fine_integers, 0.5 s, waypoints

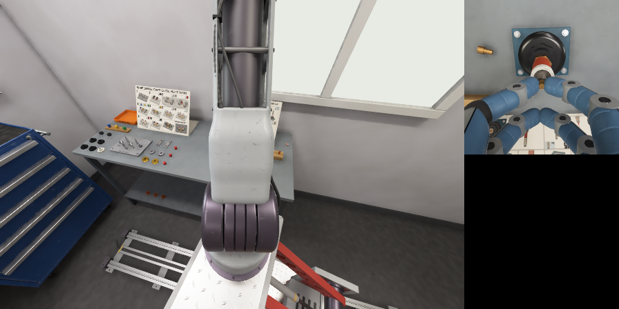R 386 -445 1017, 0 0 -100, 99 17 0, 3, tips 19 -9 146, 18 10 146, -18 3 147, -18 -8 146. Base. Camera 160 117 1518, 28 -63 -72, -91 -41 0
38629,-44473,101686,20249,23981,-7,260,1878,-880,14628,1842,980,14610,-1842,344,14656,-1842,-768,14642,0,0,0

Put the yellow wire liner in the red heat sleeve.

38634,-44488,101700,20545,23728,-7,830,1878,-1203,14663,1842,1356,14645,-1842,719,14699,-1842,-1122,14677,5,-3,2
